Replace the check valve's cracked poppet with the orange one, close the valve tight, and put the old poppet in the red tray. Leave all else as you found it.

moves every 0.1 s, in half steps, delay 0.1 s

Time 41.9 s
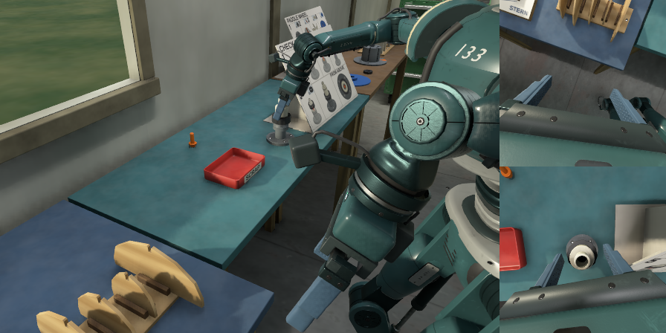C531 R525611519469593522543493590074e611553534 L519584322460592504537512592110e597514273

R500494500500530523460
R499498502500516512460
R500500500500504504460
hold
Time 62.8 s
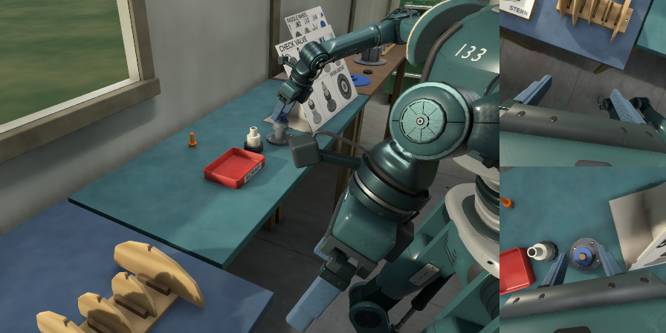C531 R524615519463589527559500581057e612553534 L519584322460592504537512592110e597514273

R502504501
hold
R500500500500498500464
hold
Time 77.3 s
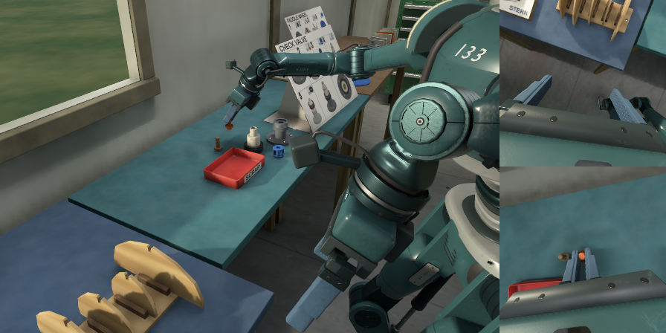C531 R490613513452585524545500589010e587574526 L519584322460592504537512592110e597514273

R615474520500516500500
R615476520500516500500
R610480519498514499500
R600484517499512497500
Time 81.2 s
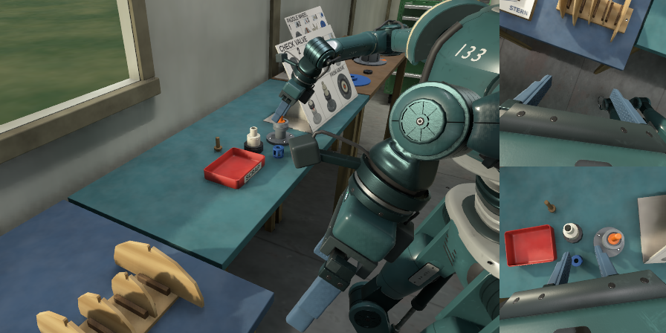C531 R521612497457588520541500591053e604564532 L519583322460592504537512592110e597514273

R497554467498492499500
R498534485498496499500
R500518496
R500508500
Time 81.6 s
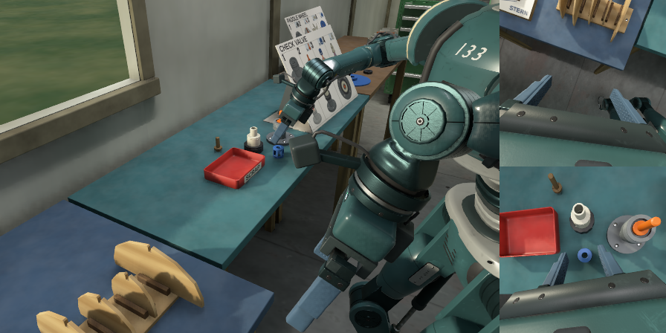C531 R521620492457589517537500593055e602569531 L519584322460592504537512592110e597514273

hold
R500500500
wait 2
R500510500
R500524500
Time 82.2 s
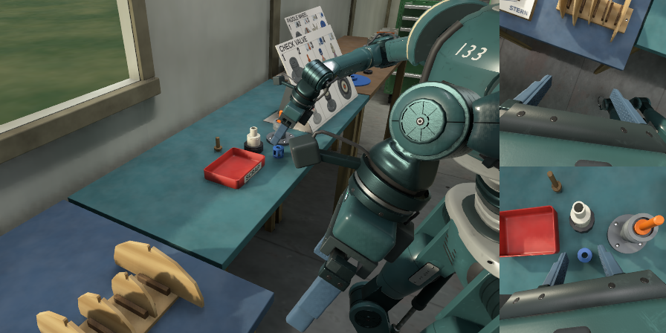C531 R521620492457589517537500593055e602569531 L519584322460592504537512592110e597514273

R502538501
R502544501
R500538500
R500528500
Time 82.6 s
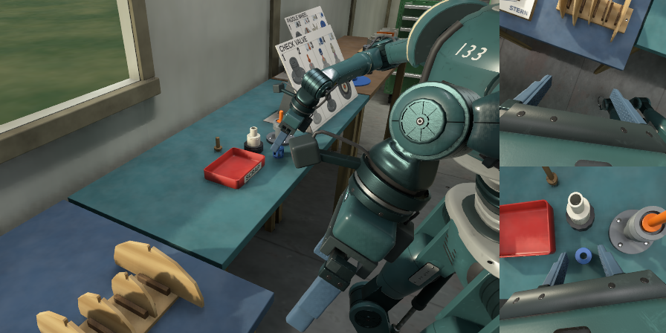C531 R521627492457589517537500593055e602571530 L519584322460592504537512592110e597514273

R500512500
hold
hold
R500500500500500500465
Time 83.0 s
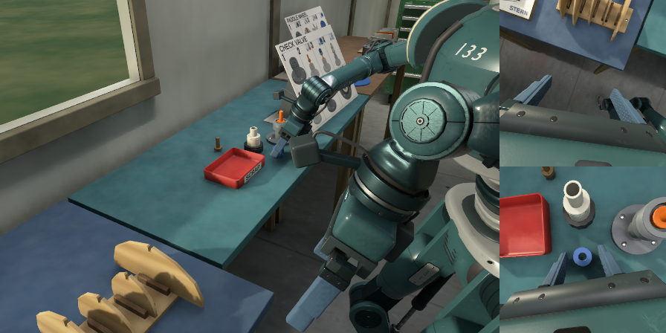C531 R521631492457589517537500593055e603573530 L519583322460592504537512592110e597514273

hold
hold
hold
hold
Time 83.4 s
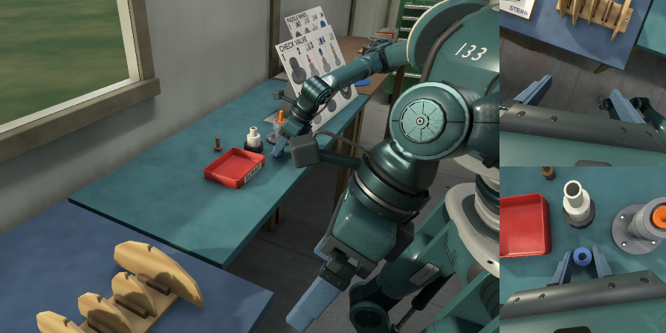C531 R521631492457589517537500593032e603573530 L519584322460592504537512592110e597514273

hold
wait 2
R500488500
R501474503
R500448507
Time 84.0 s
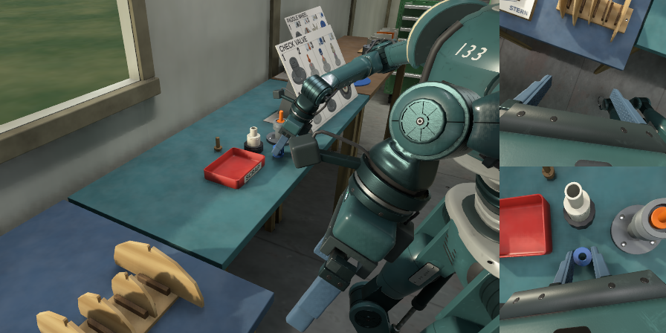C531 R521629492457589517537500593031e603572530 L519584322460592504537512592110e597514273

R500426514500504500500
R503416533500510500500
R505418553500514500500
R510428572500518500500
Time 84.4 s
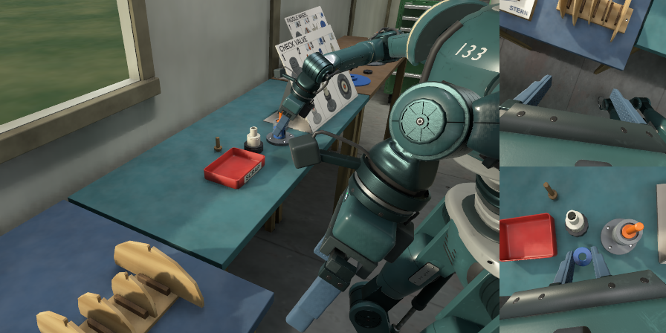C531 R522612499458589520543500590031e605563533 L519584322460592504537512592110e597514273

R510440582500522500500
R511458585500522500500
R510474579500520500500
R507494556501514498500
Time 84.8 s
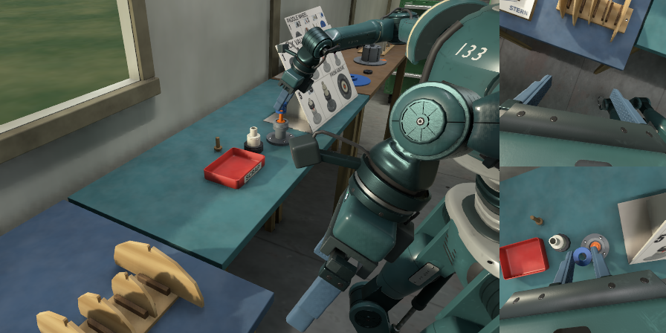C531 R524603513461589525554501584031e611553534 L519584322460592504537512592110e597514273

R504508528501508498500
R501514510
R501510503
hold
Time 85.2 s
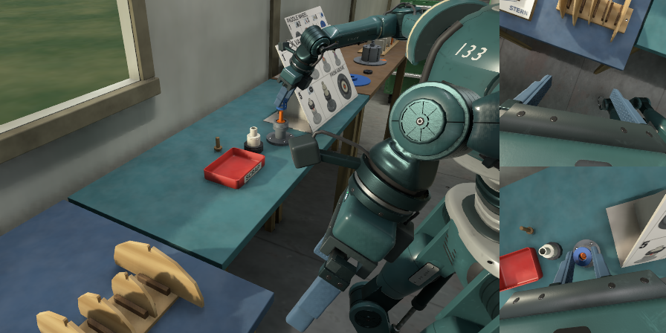C531 R525604519463589527559500581031e614550534 L519584322460592504537512592110e597514273

hold
hold
R500510500
R500522500
R500534500
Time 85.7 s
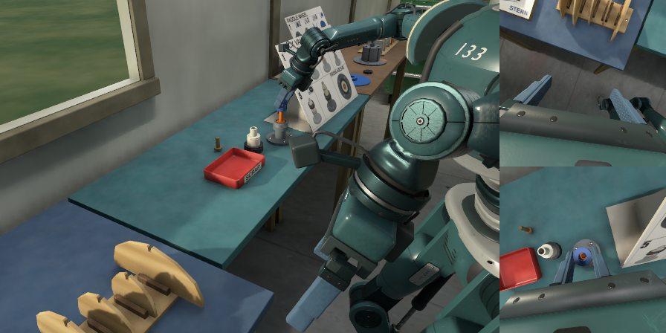C531 R525606519463589527559500581031e614550534 L519584322460592504537512592110e597514273

R500538500
R500534500
R500528500
R500522500
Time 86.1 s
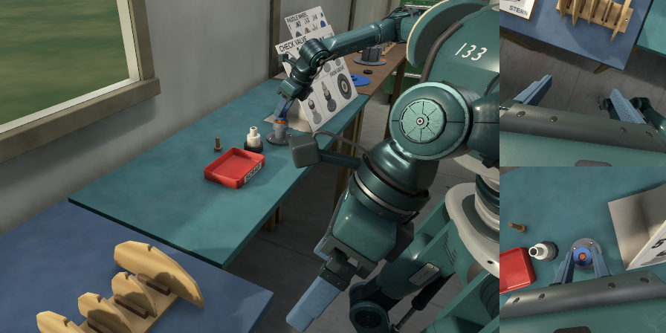C531 R525613519463589527559500581031e613552534 L519584322460592504537512592110e597514273

R500516500
R500508500
hold
hold
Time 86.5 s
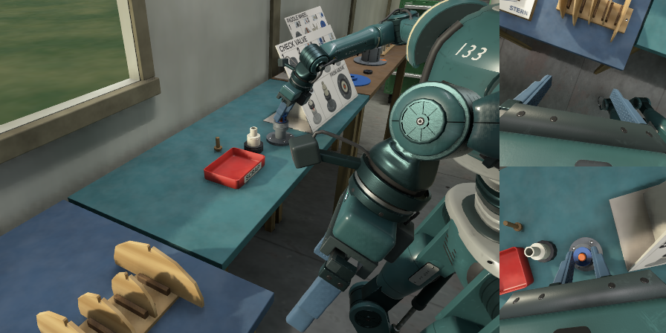C531 R525615519463589527559500581031e613553534 L519584322460592504537512592110e597514273

R500502500500500500516
hold
hold
hold
R500492500
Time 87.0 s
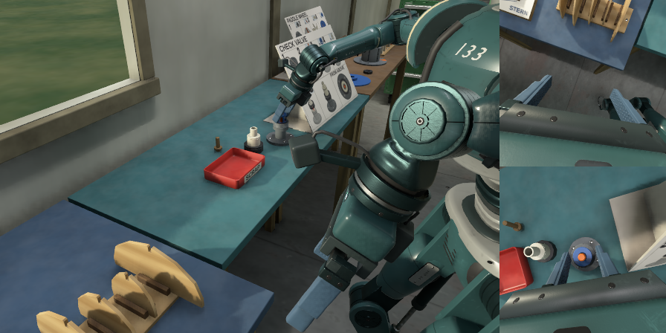C531 R525616519463589527559500581047e613553534 L519584322460592504537512592110e597514273

R500482500
R495462497
R488442493500496500500
R477436481499492502500
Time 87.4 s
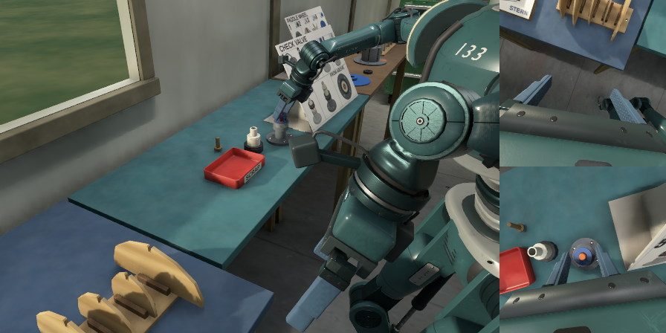C531 R524610519463589527558500581047e612552534 L519583322460592504537512592110e597514273

R461446469501488503500
R442472457502484501517
R428504448502480501500e423568483
R429530447501480503500e429564477
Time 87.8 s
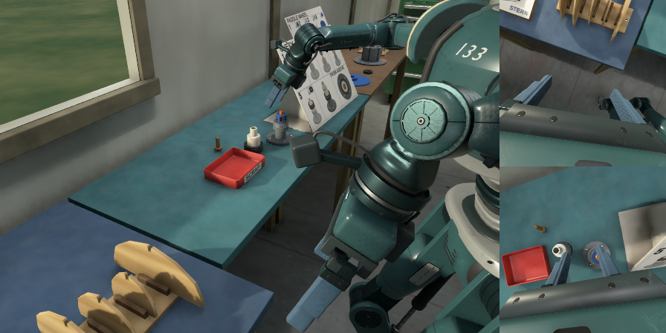C531 R517601513460588524552500586053e606559533 L519583322460592504537512592110e597514273

R438542452501482503500e442554476
R457544464501486503500
R473536479
R491526492
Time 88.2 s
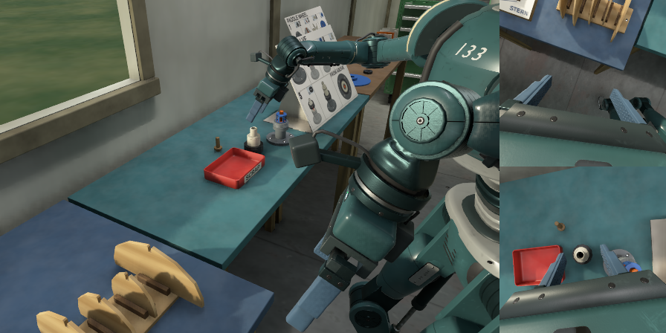C531 R504608504456588519540500591064e593570529 L519583322460592504537512592110e597514273

R497514498
R500506500
hold
hold
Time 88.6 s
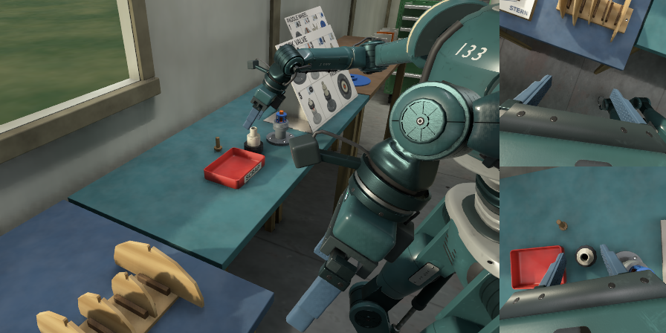C531 R502612502455587519540500592064e593572528 L519584322460592504537512592110e597514273

hold
R500514500500498500500
R501532498
R501552498
R501560498
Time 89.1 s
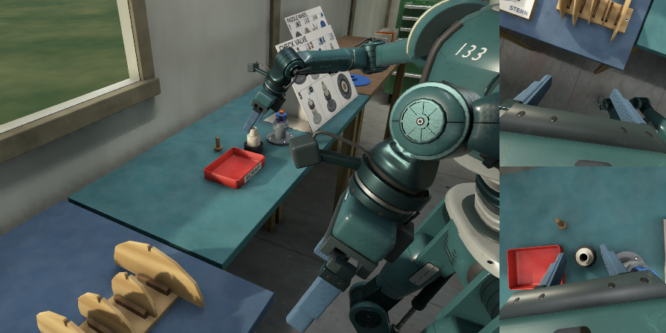C531 R503615502455587519539500592064e593573528 L519584322460592504537512592110e597514273

R501552498
R501534498
R500516500
R500506500
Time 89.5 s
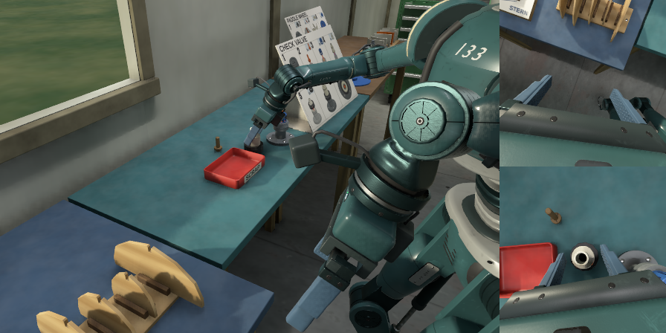C531 R503626502455587519539500592064e594577527 L519584322460592504537512592110e597514273

hold
R500500500500500500464
hold
hold
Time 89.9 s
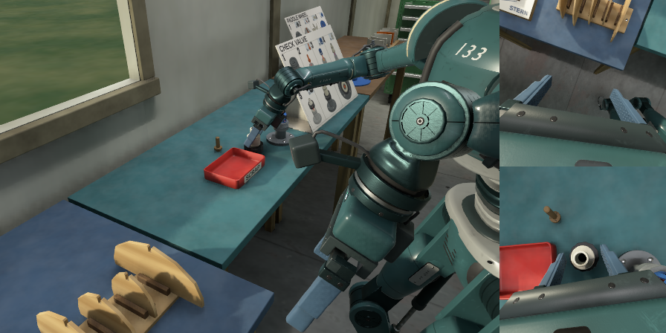C531 R503626502455587519539500592060e594577527 L519584322460592504537512592110e597514273

hold
hold
hold
hold
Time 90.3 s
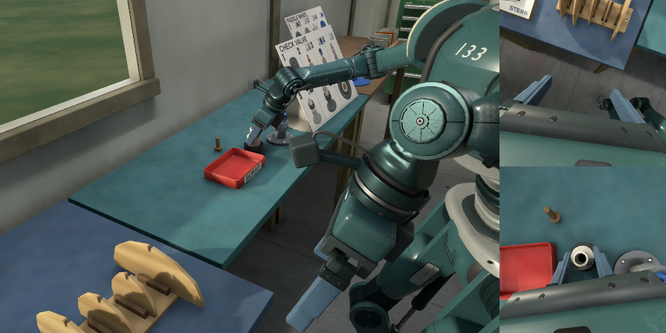C531 R503626502455587519539500592038e594577527 L519584322460592504537512592110e597514273

hold
R500486500
R500468500
R502438504
R507414507500502500500
R518400516500506500500
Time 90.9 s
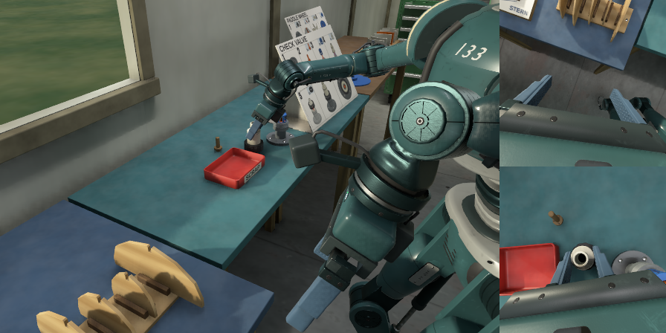C531 R503617503455587519539500592038e594573528 L519584322460592504537512592110e597514273

R533402527501510498500
R551416543501516498500
R565434555500520500500
R573460560500522500500
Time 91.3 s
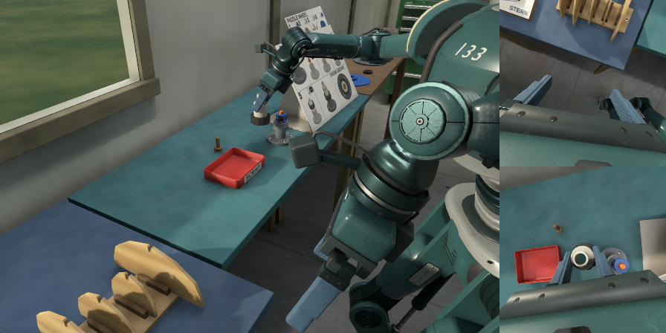C531 R511599509457587523547500588038e602561533 L519584322460592504537512592110e597514273

R572480559500522500500
R552502542498516499500
R528512522498508499500
R509516508501504498500
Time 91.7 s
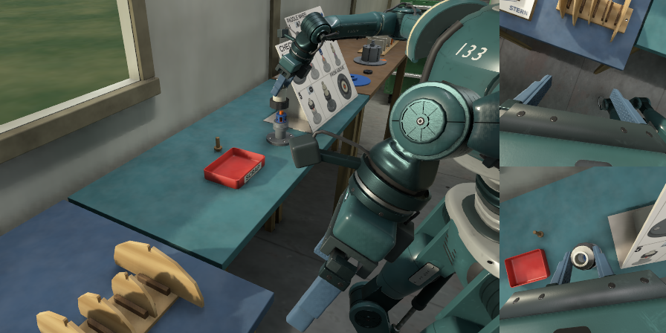C531 R523595519460587528558500582038e614549534 L519583322460592504537512592110e597514273

R503510502
hold
R500500500
hold
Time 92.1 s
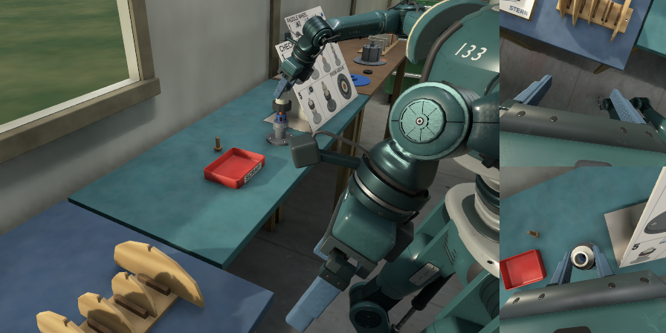C531 R525597520461588529559500581038e615548534 L519584322460592504537512592110e597514273

hold
hold
R500502500
R499506502
R500516500
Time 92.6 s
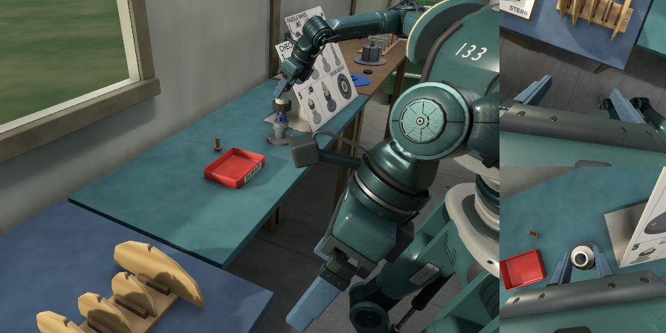C531 R524597520461587529559500581038e614548534 L519584322460592504537512592110e597514273

R500526500
R501534498
R500538500
R500538500
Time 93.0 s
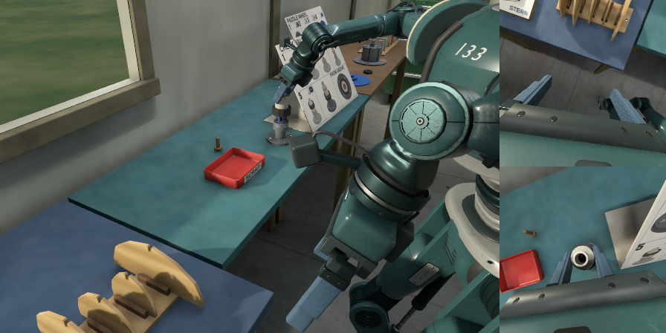C531 R524602520461587529559500581038e614549534 L519584322460592504537512592110e597514273

R502532501
R500526500
R501518503
hold
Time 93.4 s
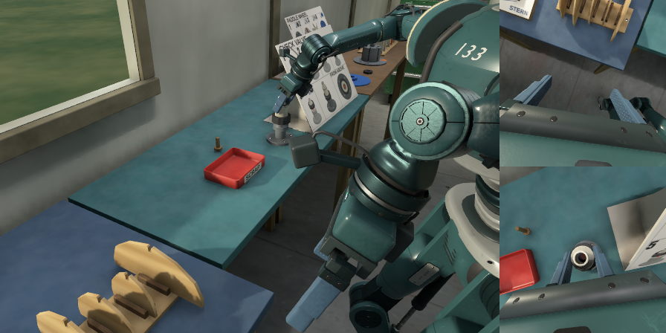C531 R524609520461588529559500581038e614551534 L519584322460592504537512592110e597514273

hold
hold
R501504503500500500516
hold
hold
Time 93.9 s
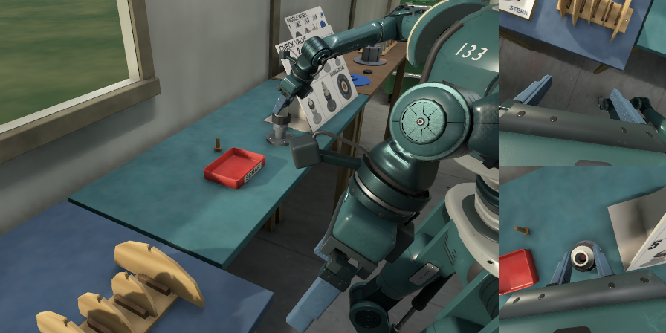C531 R524610520460587529559500581038e614551534 L519584322460592504537512592110e597514273

hold
hold
hold
R501500498500494496522
R501502498500484488500
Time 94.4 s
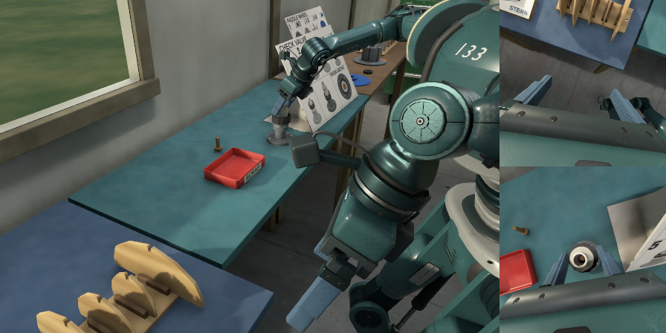C531 R524610520461587529559500581054e614551534 L519584322460592504537512592110e597514273

R501506498500468477500
R501508498499452467500
R501510498500438462500
R502510497498432466500
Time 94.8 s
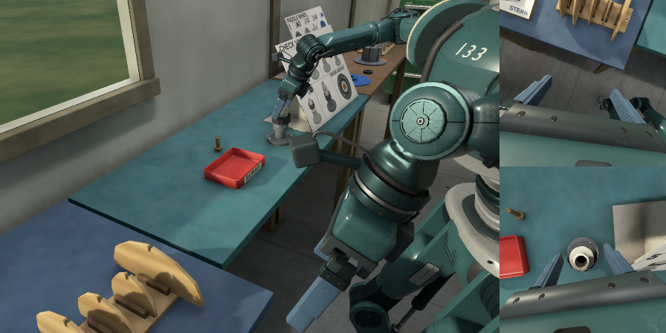C531 R524611520469593521540492591076e612553534 L519584322460592504537512592110e597514273

R502512497496428469500
R504512498495426474500
R504512498495424478500
R501510498494424482500
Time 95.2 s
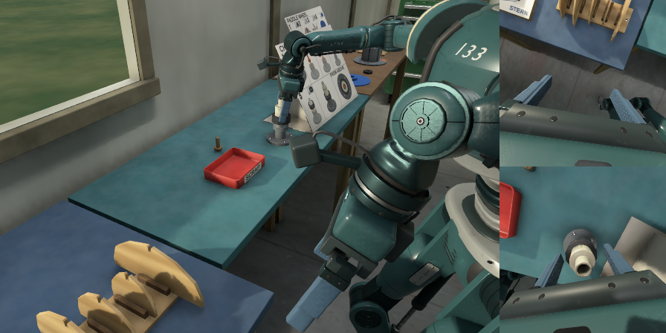C531 R525614519484598507489491599076e607559533 L519584322460592504537512592110e597514273

R501510498492422486500
R501512498495422490500
R501510498496432495500
R501506498497450498500
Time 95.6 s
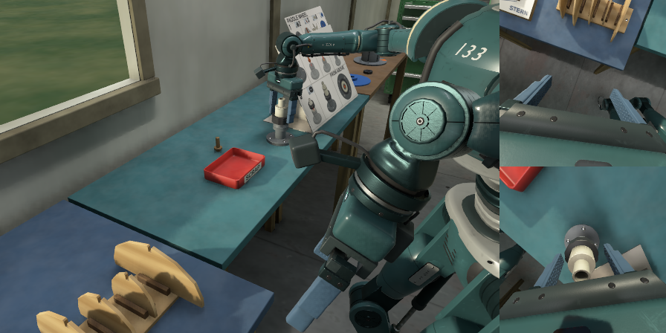C531 R525616519494600496433499574076e603562533 L519584322460592504537512592110e597514273

R500504500498470499472
hold
hold
R500498500502500501500
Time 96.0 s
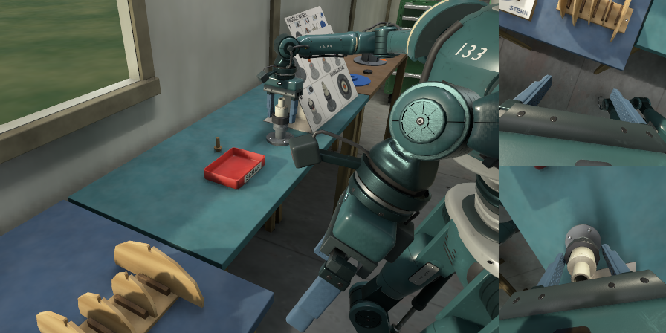C531 R525617518496600494420500560064e602563532 L519584322460592504537512592110e597514273

R499498502
hold
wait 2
R499498502502522501500
R499498502502548501500
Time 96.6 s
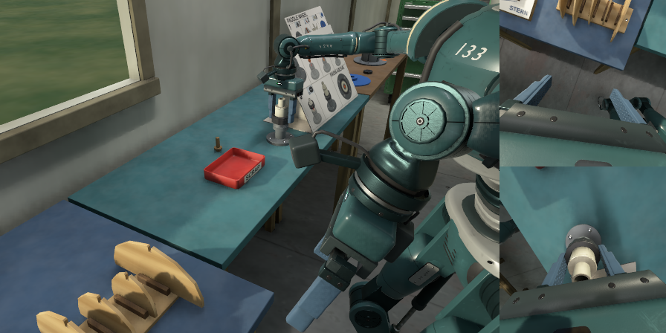C531 R525617518496600494420500560058e602563532 L519584322460592504537512592110e597514273

R499498502502578501500
R498498503502600501500
R498498503502612501500
R498498503503614499500e497498501
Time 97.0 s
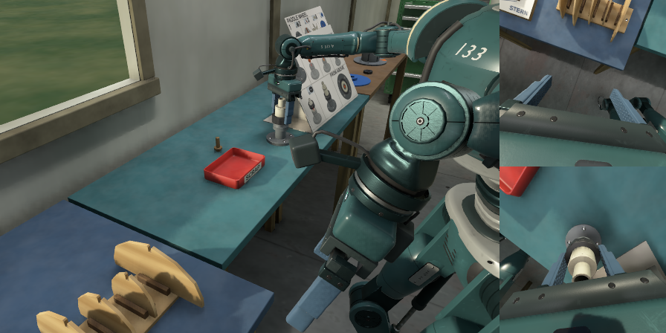C531 R525617518493600497468501595058e603562533 L519583322460592504537512592110e597514273

R498498503503614499500
R498498503503614499500
R498498503504614500500
R498498503504614500500
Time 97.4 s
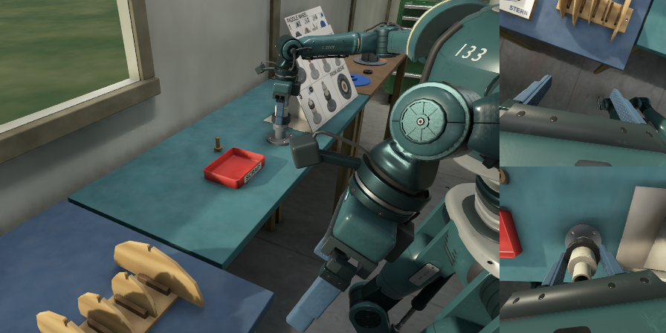C531 R526617518494600501538501593058e603563532 L519584322460592504537512592110e597514273

R500498504504614500500
R500498504504614498500
R500498504504614498500
R500498504504614498500
